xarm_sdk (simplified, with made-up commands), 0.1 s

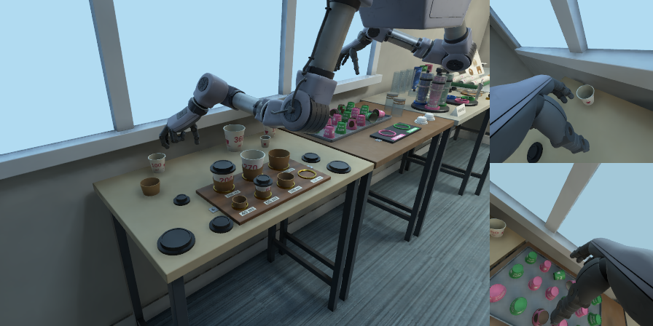R 404 -361 279, 0 0 -100, 100 0 0, 96, tips 15 -12 123, 26 105 124, 5 106 125, -16 106 122, -40 102 103. L 467 445 124, 20 -12 -97, -48 -88 1, 81, tips 15 2 125, 25 -94 125, 5 -95 125, -11 -40 66, -27 -38 60. Base. Camera -409 902 514, 69 -58 -44, -64 -77 0
right.set_servo_cartesian([403.6, -360.9, 279.0, -179.9, 0.0, 89.9])
right.set_gripper_position(850)
right.move_thumb(15.0, -12.1, 123.1)
right.move_index(25.9, 105.4, 124.4)
right.move_middle(5.0, 106.3, 125.3)
right.move_ring(-16.1, 106.2, 121.7)
right.move_little(-39.7, 102.0, 103.2)
left.set_servo_cartesian([466.9, 445.1, 124.1, 179.3, -13.2, -28.3])
left.set_gripper_position(721)
left.move_thumb(14.9, 1.7, 124.6)
left.move_index(24.8, -94.2, 125.4)
left.move_middle(5.0, -95.3, 125.2)
left.move_ring(-11.3, -40.2, 66.1)
left.move_little(-27.0, -37.6, 59.8)
base.move(0.0, 0.0, 0.0)

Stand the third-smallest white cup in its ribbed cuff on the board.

right.set_servo_cartesian([403.4, -361.1, 279.1, -179.8, 0.0, 89.9])
left.set_servo_cartesian([506.4, 475.4, 112.1, 179.8, -13.4, -21.9])
left.set_gripper_position(716)
left.move_thumb(15.0, 1.8, 124.6)
left.move_index(24.9, -94.4, 125.4)
left.move_middle(5.0, -95.4, 125.2)
left.move_ring(-11.3, -40.2, 66.2)
left.move_little(-27.0, -37.6, 59.9)
